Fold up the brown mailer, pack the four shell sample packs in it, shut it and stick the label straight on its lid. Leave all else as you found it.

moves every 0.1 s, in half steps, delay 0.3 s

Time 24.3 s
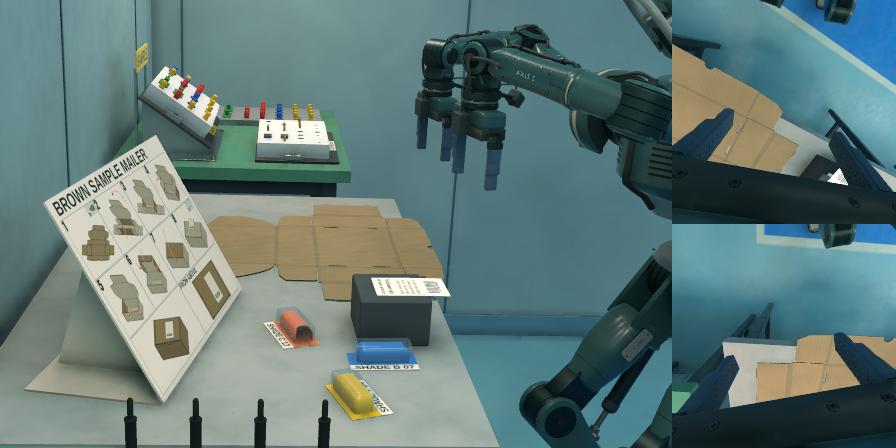C516 R557604755500600500534500406110e613549804 L564593654499600500535500406110e616550602

hold
R500494500 L500494500
R500482500e500482500 L500482500e500482500
R500464500e500464500 L500464500e500464500
R500452500e500454500 L500452500e500454500
R500448500e500452500 L500448500e501452502
R500450500e500452500 L500452500e500454500
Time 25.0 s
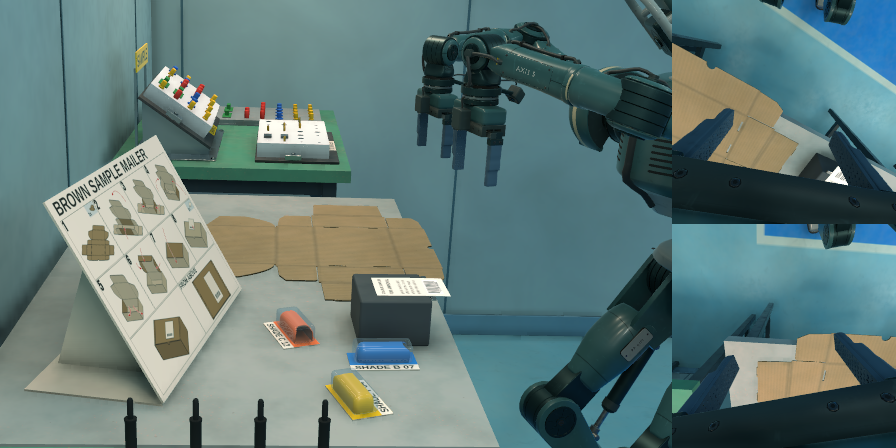C516 R556601755500600500534500406110e613548804 L563590654499600500535500406110e616549602

R500456500e500456500 L500456500e500456500
R500466500e500460500 L500464500e499460498
R500480500e498472501 L500478500e499470498
hold
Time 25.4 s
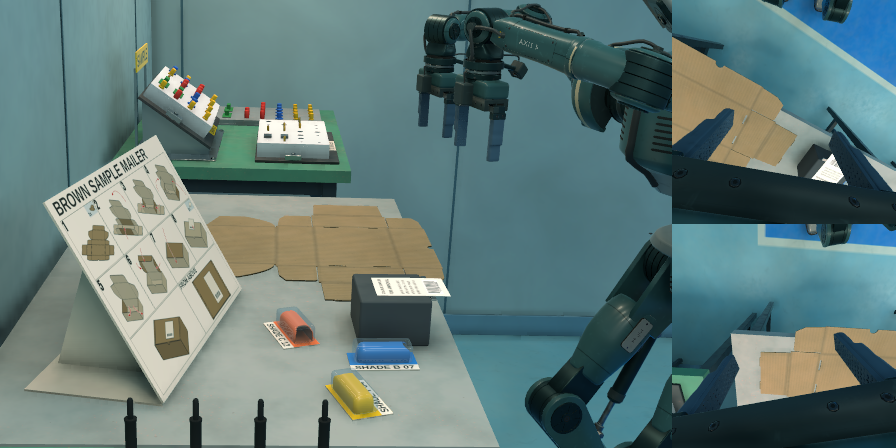C516 R557590755500600500534500406110e613537804 L564579654499600500535500406110e616538602

hold
hold
hold
hold
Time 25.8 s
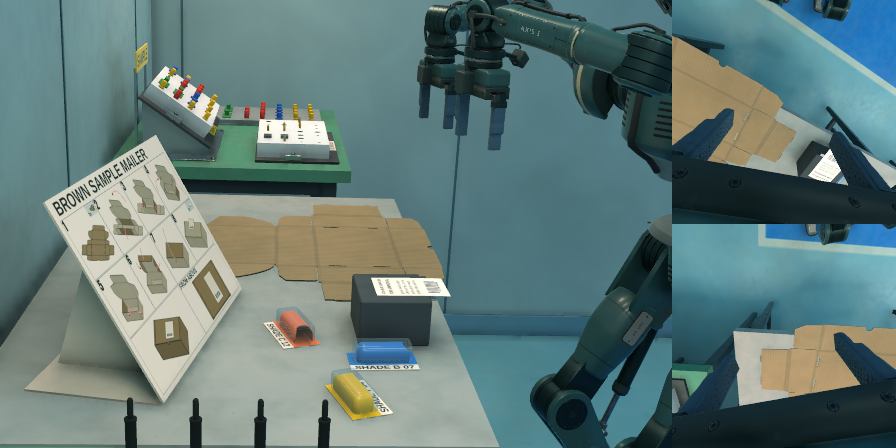C516 R557587755500600500534500406110e613531804 L564575654500600500535500406110e616532602

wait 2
R501502502498502501500
R503506505496506499500
R504510507496508499500e508512508
R504512507496508499500e510508508
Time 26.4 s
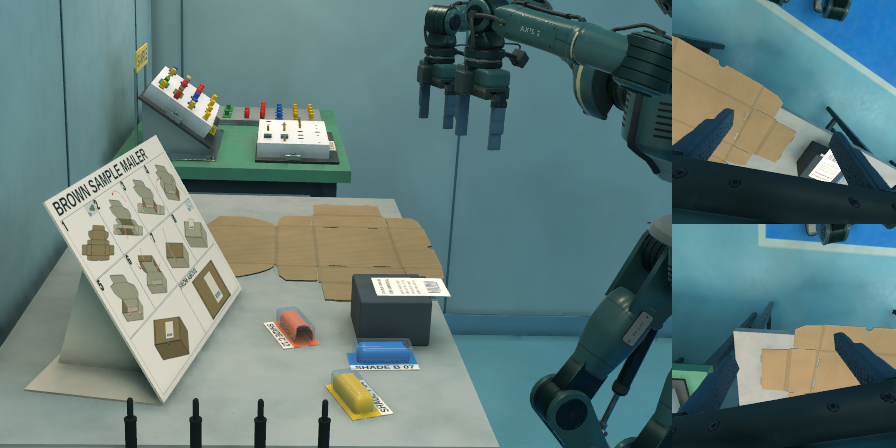C516 R557587755500600500534500406110e613531804 L564575654499600500535500406110e616532602

R505514505493510498500e511516510
R507518502491510498500e509526512
R506522500491512496500e507532512
R507526496489512497500e507534511
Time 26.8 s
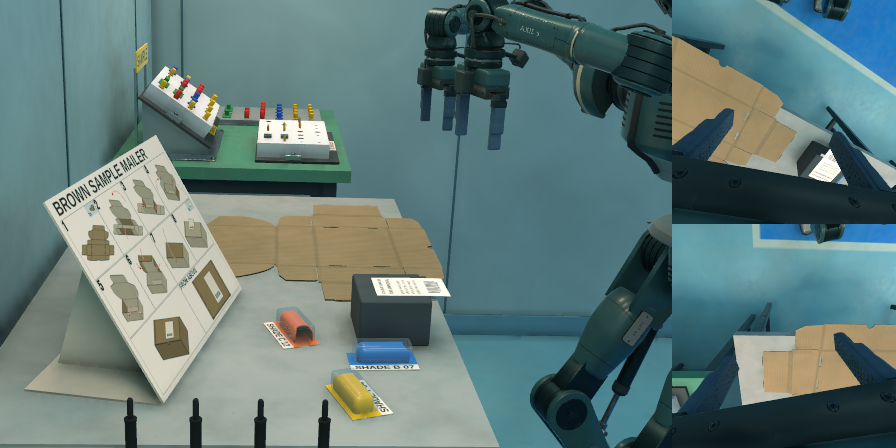C516 R557589756500600497529497404110e615534806 L564575654499600500535500406110e616532602

R508528492488510495500e507536511
R508528483486510495500e502540508
R508530475486510495500e498548507
R508532467486508493500e493548504
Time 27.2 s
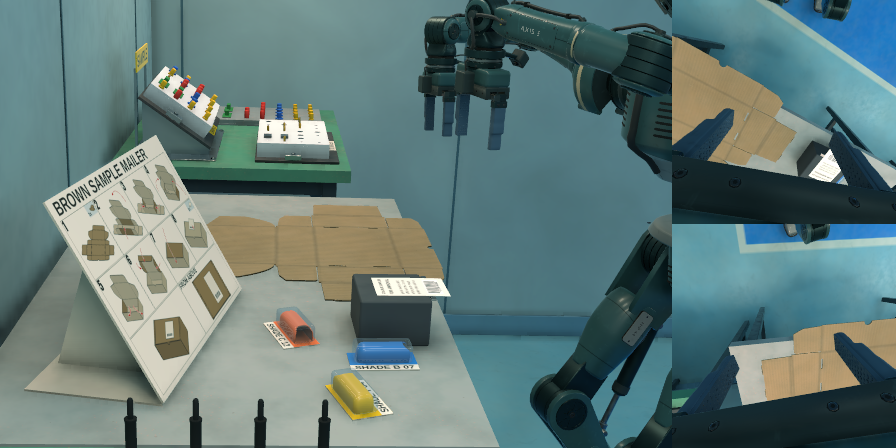C516 R559593756502599489520489403110e617541809 L564575654499600500535500406110e616532602

R508532461486504493500e483542498
R507530450488502493500
R507526442488502493500e475548490
R508524438488500493500e469542485
